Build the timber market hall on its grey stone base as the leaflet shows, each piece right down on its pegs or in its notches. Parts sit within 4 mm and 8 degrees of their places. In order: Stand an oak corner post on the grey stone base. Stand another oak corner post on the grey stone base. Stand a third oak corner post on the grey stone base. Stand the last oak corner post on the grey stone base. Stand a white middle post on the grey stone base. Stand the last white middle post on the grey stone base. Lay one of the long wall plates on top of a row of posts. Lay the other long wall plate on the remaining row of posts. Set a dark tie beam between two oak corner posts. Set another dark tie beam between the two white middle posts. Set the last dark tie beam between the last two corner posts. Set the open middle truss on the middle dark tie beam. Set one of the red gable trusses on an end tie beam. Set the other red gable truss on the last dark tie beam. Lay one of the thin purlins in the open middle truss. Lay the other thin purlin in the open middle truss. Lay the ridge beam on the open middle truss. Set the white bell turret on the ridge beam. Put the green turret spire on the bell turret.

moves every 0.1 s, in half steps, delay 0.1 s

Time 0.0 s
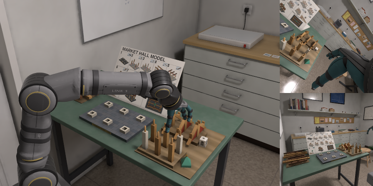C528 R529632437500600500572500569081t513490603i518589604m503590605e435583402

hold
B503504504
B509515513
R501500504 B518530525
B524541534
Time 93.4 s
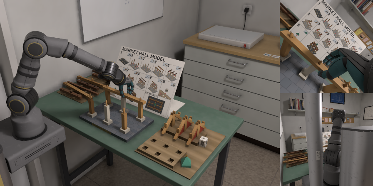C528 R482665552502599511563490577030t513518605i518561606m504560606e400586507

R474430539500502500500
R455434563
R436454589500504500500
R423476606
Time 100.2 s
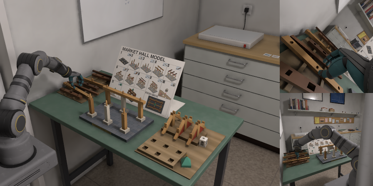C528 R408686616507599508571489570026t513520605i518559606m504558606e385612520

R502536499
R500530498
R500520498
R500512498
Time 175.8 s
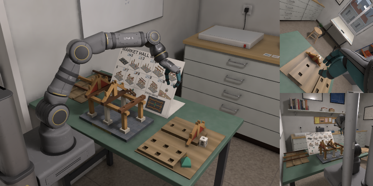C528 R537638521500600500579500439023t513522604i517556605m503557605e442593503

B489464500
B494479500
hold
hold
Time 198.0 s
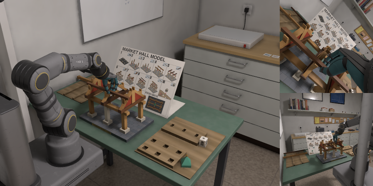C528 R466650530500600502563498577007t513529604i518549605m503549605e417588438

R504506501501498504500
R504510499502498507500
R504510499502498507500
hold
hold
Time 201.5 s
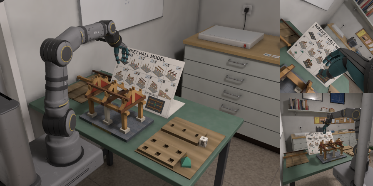C528 R478629571497600501562501578021t513522605i518556605m503556605e428583476

R541518632501498496500
R538518619
R531514597
R525512572
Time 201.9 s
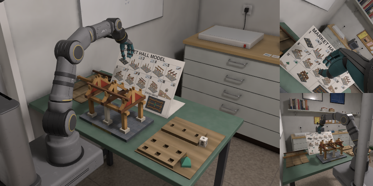C528 R483631591499600500562501579021t513522605i518556605m503556605e433591497

R517508548
R510504525
hold
hold
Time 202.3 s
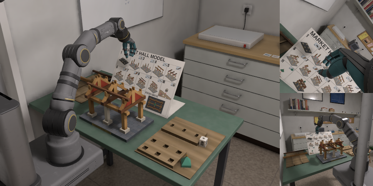C528 R486633599499600501562500579021t513522605i518556605m503556605e437598507

R502498500
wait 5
R503498497
hold
hold
R500498498
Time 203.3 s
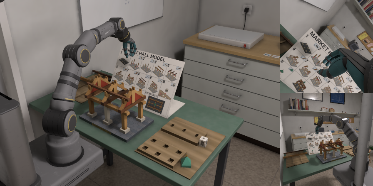C528 R486632599499600501562500579021t513522605i518556605m503556605e437598507

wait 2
B501503500
B502512500
B505524500
B508537499
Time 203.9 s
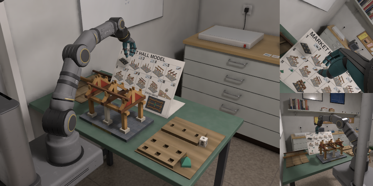C528 R486632600499600501562500579021t513522605i518556605m503556605e436598508

B510548499
B512557499
B513563499
B514566499
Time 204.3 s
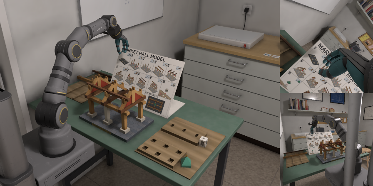C528 R474632614499600501562500579021t513522605i518556605m503556605e424598523

B514565499
B513561500
B511554500
B509545499
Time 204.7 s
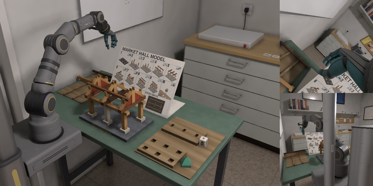C528 R457632636499600501562500578021t513522605i518556605m503556605e408598544

B507534499
B505521500
hold
hold
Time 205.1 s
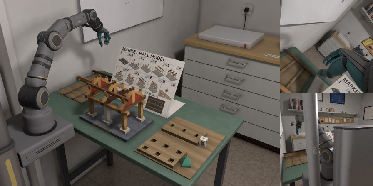C528 R447632647499600501562500578021t513522605i518556605m503556605e398598555

hold
hold
hold
hold
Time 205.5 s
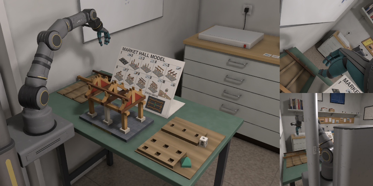C528 R447632647499600501562500578021t513522605i518556605m503556605e398598556

R505510505
R506526516
R509550529
R512572542
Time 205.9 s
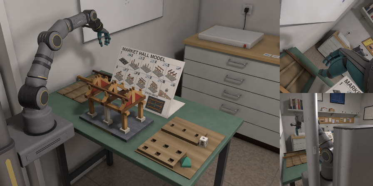C528 R448634649499600501562500578021t513522605i518556605m503556605e398599556

R514596551
R517616556498500500500
R517628554
R516636550
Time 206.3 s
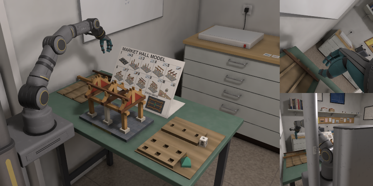C528 R450649656499600500562500578021t513522605i518556605m503556605e401606563

R514638541500500498500
R511640532
R507630520
R503618511
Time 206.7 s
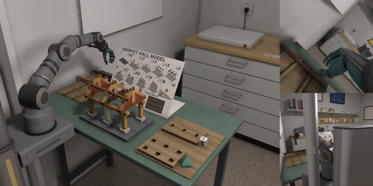C528 R452671663500600499562501578021t513522605i518556605m503556605e403617570

R503592505
R502568500
R502540500
hold
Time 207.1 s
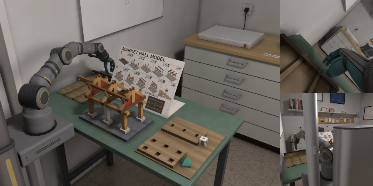C528 R452685664500600500562500578021t513522605i518556605m503556605e404623573

R500506498
R500500498
hold
hold
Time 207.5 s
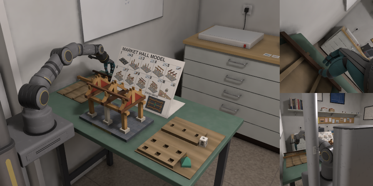C528 R452687664500600500562500578021t513522605i518556605m503556605e404624573

R500514498
R500530498
R499536498
R500532498
R500520498
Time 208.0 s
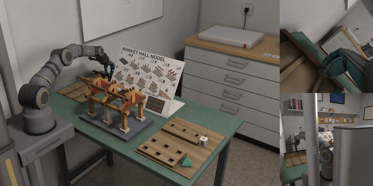C528 R452691664500600500562500578021t513522605i518556605m503556605e404625573

hold
hold
hold
R500504500t500503500i500497500m500497500
R502506500t500506500i500495500m500495500
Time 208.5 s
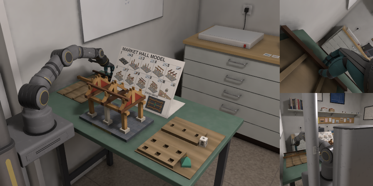C528 R452693664500600500562500578021t513522605i518556605m503556605e404626574

Ri500494500
Rt500505500i500494500m500495500
Rt500505500i500494500m500496501
Rt500501500i500497500m500496501
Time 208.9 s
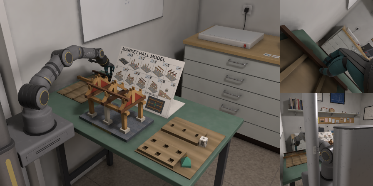C528 R452693664501600500562500578011t513528605i518551606m503552605e404627574

Rt500502499i500497499m500501500
R499504496t500507498i500495498m500499499
R499492496t501512496i499493497m500498499
R500474498t501514495i499491497m500497499
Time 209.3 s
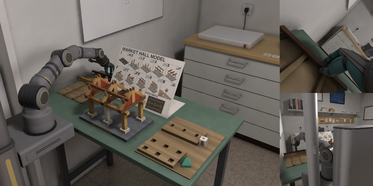C528 R452693664501600500562500578009t513528605i518549606m503551605e404627574

R500442498
R502412499
R500384498m500496498
R500368494t502512496i499490496
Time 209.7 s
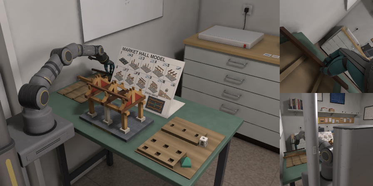C528 R452687664500600500562500578008t513530604i518549606m503551605e404624573

R492358483
R483356471
R469362453
R457372435
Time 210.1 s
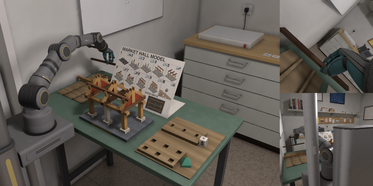C528 R451666662500600500562500578007t513529604i517549606m503550604e403616569

R447386418
R440400404500502502500
R434414394
R432426388
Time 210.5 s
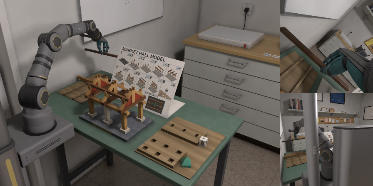C528 R445649653500600500562499578007t513529604i517549606m503550604e396599558

R439430381500500502500
R451432376
R471430371
R490428368
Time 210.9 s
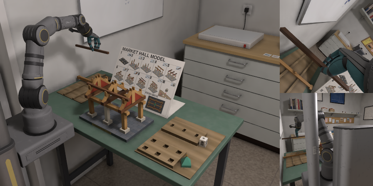C528 R433635634500600501563499578007t513529604i517549606m503550604e389586539

R513428369
R531428372
R548430376
R560432379500502502500
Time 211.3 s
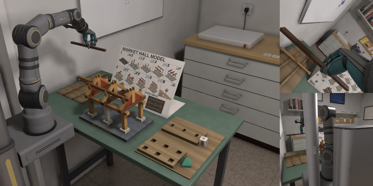C528 R433626616500600501562499578007t513529604i517549606m503550604e387582519

R571434384t501512496m501497499
R580436388
R585436392e506504467
R587438392
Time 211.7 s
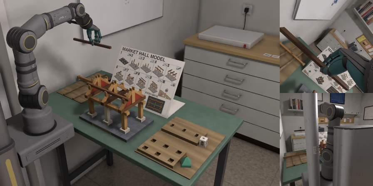C528 R443614595499600502563499578007t513529604i517549606m503550604e387582508

R589438393
R591440393
R591442393
R591446393
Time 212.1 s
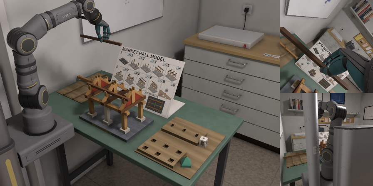C528 R457604578499600502563500578007t512529604i517549606m504550604e388582506

R592458391
R591474393
R582502403
R571530417
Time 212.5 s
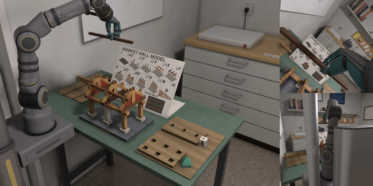C528 R471597561498600501563500578007t512529604i517549606m504550604e391582513

R553568439
R535600459
R519626480
R508640492
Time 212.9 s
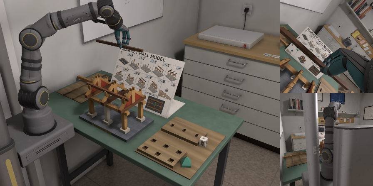C528 R480605550499600501563500578007t512529604i517549606m504550604e393582518

R502648499
R500648502
R500638502
R500622502
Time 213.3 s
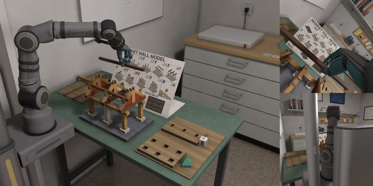C528 R481627549499600501563500578007t512529604i517549606m504550604e391582512

R500592500
R500564498500502500500
R500538498
R502522500
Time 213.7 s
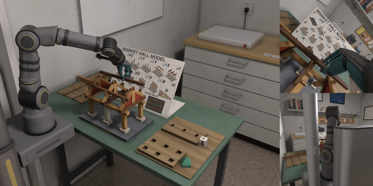C528 R481644549499600501563500578007t512529604i517549606m504550604e392582514

hold
hold
hold
hold
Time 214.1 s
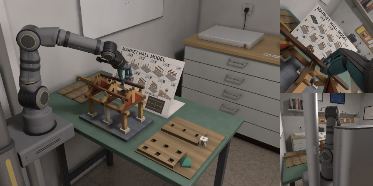C528 R481647549499600501564500577007t512529604i517549606m504550604e392582515

hold
hold
R500502502
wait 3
R501502502502502500500
R501504502502504500500
R501506502504506501500
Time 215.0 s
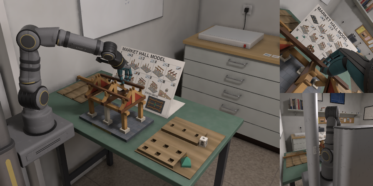C528 R481647549499600502564500577007t512529604i517549606m504550604e392582515

R501508502504506501500
R502506500504504501500
R502506500
R502510500
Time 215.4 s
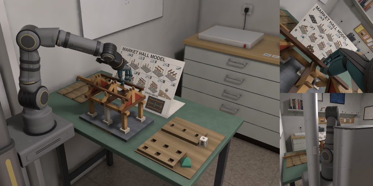C528 R481648550498600504566498575007t512529604i517549606m504550604e392582515

R500512500
R500510500
R500506500
hold
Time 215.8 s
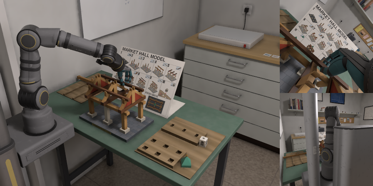C528 R481650550498600504566498575007t512529604i517549606m504550604e392582516

hold
Rt502511497
R502500500
hold
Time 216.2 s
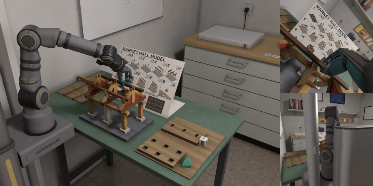C528 R481650550498600504566498575007t512529604i517549606m504550604e392582516

hold
R502504500
R502508500
R502508500
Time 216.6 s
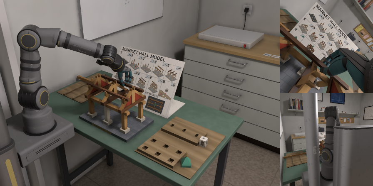C528 R481650550498600504566498575008t513529605i517549605m504550604e393582516

R502506500
hold
hold
hold
Rt501506498i500495498m500498499
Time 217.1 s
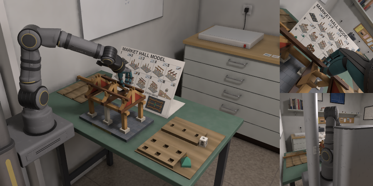C528 R481651550498600504566498575009t512528605i517549606m504550604e393582517

Rt499500500i500500501m500499500
Rt500499500i500501500m500501500
Rt500499500i500502500m500502500
Rt500498500i500502499m500503500
Rt500497500i500503500m500503500
Rt500495500i500506500m500505501
Ri500505500m500503501
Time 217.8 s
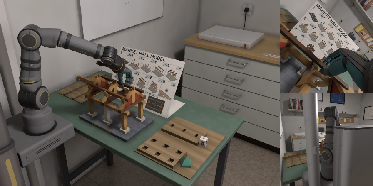C528 R481651550498600504566498575014t512526605i517551605m504553605e393582517

hold
Rt501499500i501501500
R500498500
hold
